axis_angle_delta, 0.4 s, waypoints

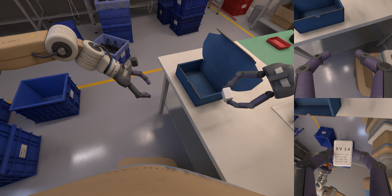R 328 -273 1007, 16 61 -77, -95 -11 -28, 32, tips 0 -25 146, 0 24 146. L 406 -4 940, 0 -74 -67, -100 0 0, 49, tips 0 33 146, 0 -33 147. Base. Head 0 56. Camera 93 -2 1337, 56 0 -83, 0 -100 0

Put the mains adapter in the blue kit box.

right position: 6.4 4.2 -0.9; rotation: -0.53 -0.36 0.77 28.4; gripper: 1.7; thumb: 0.0 1.3 -0.5; index: 0.0 -1.9 -0.7
left position: 0.0 0.0 0.0; rotation: -0.78 0.18 -0.60 0.1; gripper: 4.9; thumb: 0.0 0.0 0.0; index: 0.0 0.0 0.0
base: 0.0 0.0 0.0
head: 0.1 0.0
